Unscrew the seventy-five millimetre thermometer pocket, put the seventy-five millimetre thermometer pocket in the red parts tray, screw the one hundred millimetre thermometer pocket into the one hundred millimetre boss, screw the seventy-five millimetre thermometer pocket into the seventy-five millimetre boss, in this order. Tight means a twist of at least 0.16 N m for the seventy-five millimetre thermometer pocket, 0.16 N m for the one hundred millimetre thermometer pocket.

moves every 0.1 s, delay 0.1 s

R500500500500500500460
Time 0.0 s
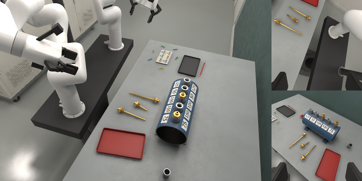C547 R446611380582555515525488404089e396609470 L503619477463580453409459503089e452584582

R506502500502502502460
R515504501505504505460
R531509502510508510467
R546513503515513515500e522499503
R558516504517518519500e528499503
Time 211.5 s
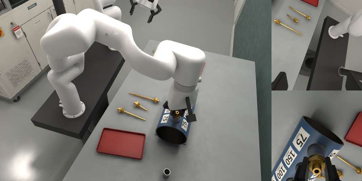C547 R539660363500600500400500492026e439591399 L503619477463580453409459503089e452584582

R499500498500549499500
R499500498500538500500
R499500498500527500500
R499500498500522500500
R499500498500514500500
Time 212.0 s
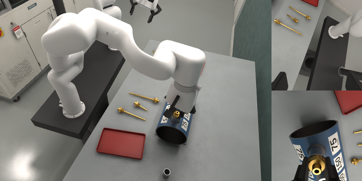C547 R539660363500600500423500564027e439591400 L503619477463580453409459503089e452584582

hold
hold
hold
R500500500500502500532
hold
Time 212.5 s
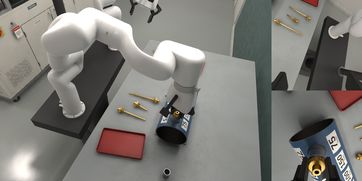C547 R539660362500600500431500572028e439591400 L503619477463580453409459503089e452584582

R500500500
hold
hold
hold
R500494500
R500484500
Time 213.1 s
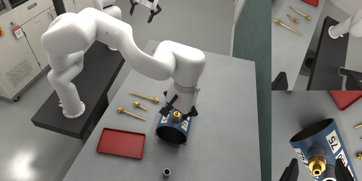C547 R539660362500600500432500573060e439591400 L503619477463580453409459503089e452584582

R498471501499500498500
R495460502497500494500
R490457504494500487500
R485463507492500480500
R480472509490500475500
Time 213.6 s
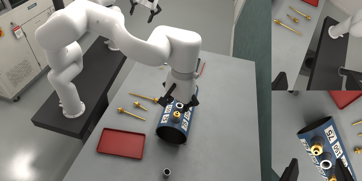C547 R537645363509599496432509573060e432587405 L503619477463580453409459503089e452584582

R479477508489500473500
R480481507490500475500
R483486505492500480500
R489491504494500487500e471505521
R495495503497500493500
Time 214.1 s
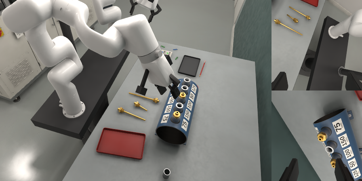C547 R528633367548585480444547568060e402584422 L503619477463580453409459503089e453584582

hold
R500501499
hold
hold
hold
R501500501
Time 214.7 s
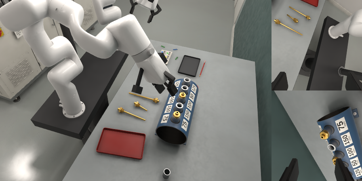C547 R526632367553582478447552567060e398584425 L503619477463580453409459503089e452584582

R502500501
hold
hold
hold
hold
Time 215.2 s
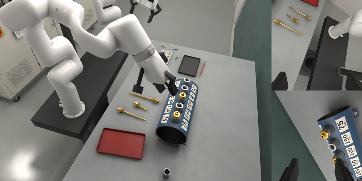C547 R527632368553582478447552567060e399584425 L503619477463580453409459503089e452584582

hold
hold
hold
hold
hold
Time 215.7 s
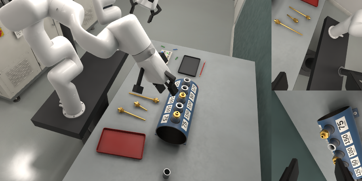C547 R527632368553582478447552567060e399584425 L503619477463580453409459503089e452584582

done
